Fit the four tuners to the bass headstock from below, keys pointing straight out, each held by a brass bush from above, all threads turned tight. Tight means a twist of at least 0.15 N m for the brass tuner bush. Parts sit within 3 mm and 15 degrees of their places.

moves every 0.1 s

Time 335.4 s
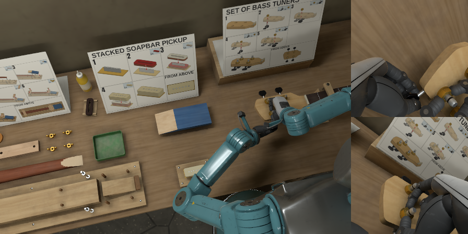C569 R595780363500600501507499600006t519532606i523562609m507545563e663729359 L596785351592507538509400496000t516461624i525445625m506446625e512778277

Rt500497500i501502500
Rt500497500i501503500
Rt499495501i498506500m500499505
Rt499497500i496507499m500500506
Ri493506499m500500506
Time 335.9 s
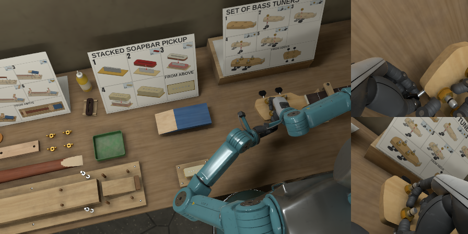C569 R595780363500600502507498600014t518526607i523567608m507544567e662729359 L596785351592507538509400496000t516461624i525445625m506446625e512778277

R500500500500496500500t499500500i494502500m500500506
R500499500500483500500i497499500m499499505e515491503
R500499501500469500500
R500499501500457500500m500500502
R499500501500450500500m500500501e548488499
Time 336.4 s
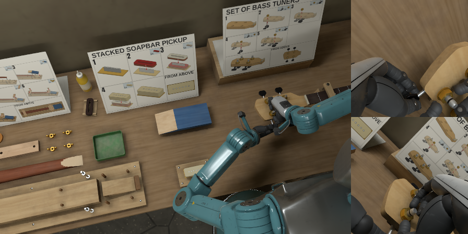C569 R595779363500600502467498594014t517526607i517568607m506543573e673725360 L596785351592507538509400496000t516461624i525445625m506446625e512778277

R499501502499447500500
R499499501499448501500e538487494
R500499500499453501500
R499499500500457501500e512479498
R499500501499460501500
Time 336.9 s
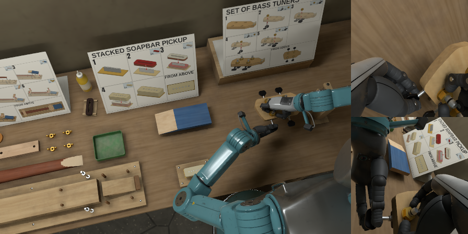C569 R594780363499600501406499534014t517526607i517568608m506543574e689717358 L596785351592507538509400496000t516461624i525445625m506446625e512778277

R499499502499464501500
R498499501500465501500
R498500500500462501500e491527501
R498500500500457501500
R499500499500453500500 L500500500
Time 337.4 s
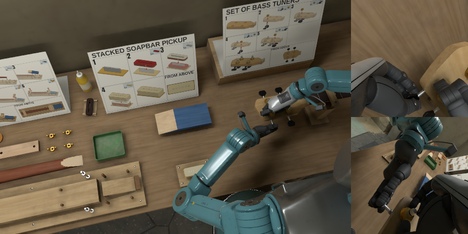C569 R594779364498600499406498465014t517526607i517568608m506543574e685723359 L596785351592507538509400496000t516461624i525445625m506446625e512778277

R499500498500449500500
R499500498500447500500
R499500499500446500500
R499501499501448500500t500504500i500496500
R499502499501455500500t500505500i500495500e451494494
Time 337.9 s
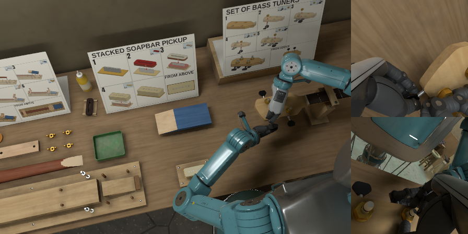C569 R593779363499600497473497404014t517527607i517567608m506543574e660728359 L596785351592507538509400496000t516461624i525445625m506446625e512778277

R500502499501465499500
Rt500500499i501495500
R500502501501499499500t499497499i501495500
R500502501501514499500t499498499i500499500
R500502502501527499500t499502498i500497498m500500499
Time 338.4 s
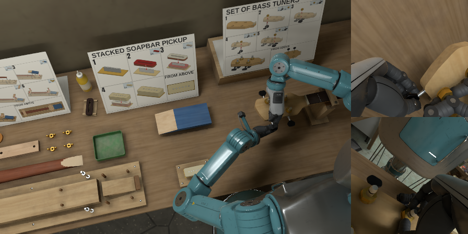C569 R593780362500600497495497400009t518528606i518561608m506543574e653727357 L596785351592507538509400496000t516461624i525445625m506446625e512778277

R500502503501541499500t500505499i500497499m500500498e543504506
R501501502501550499500t500505499i500496499m500500497
R502501502500553500500i501496499m500500497e556498502
R502501502500553501500t501505498i501494498m500500497
R502502502500551500500t501506498i501493497
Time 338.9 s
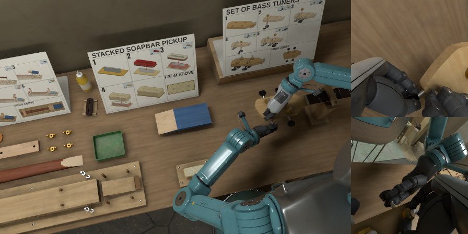C569 R593780363499600499421499438007t518531606i518562608m506543570e678726359 L596785351592507538509400496000t516461624i525445625m506446625e512778277

R502502501500548500500i501492497m500500498
R502502500500544500500e525480497
R502502500500540501500t500507497i501491496
R502502499500538500500e511500497
R502503499500540500500t500508496i502490495m500501499e506517497
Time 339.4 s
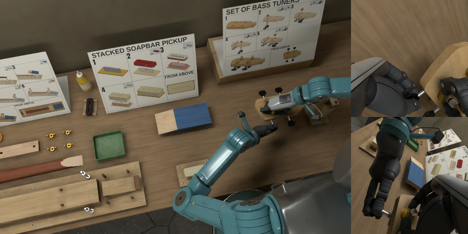C569 R594780363499600500401499512007t518531606i518562608m506543568e689720358 L596785351592507538509400496000t516461624i525445625m506446625e512778277

R501503499500543500500
R501502499501547500500t500509496i502488495m500500498
R501502499501551500500
R501502499501554500500t500510495i502487494m500500498
R501502499500555500500e453515503
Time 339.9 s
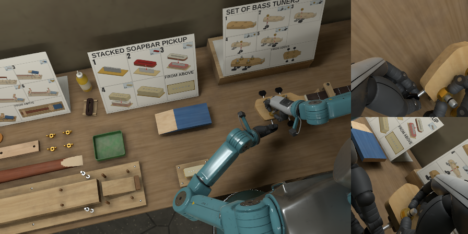C569 R594780363499600501445499584007t518531606i518562608m506544566e680729359 L596785351592507538509400496000t516461624i525445625m506446625e512778277

R500502499501551500500t501511495i503487493
R500502498501544499500e455503499
R500502498501530499500t500506498i501493497e468493500
R500501499501514499500t499500500i499500500e484489501
Rt500499500i499501500
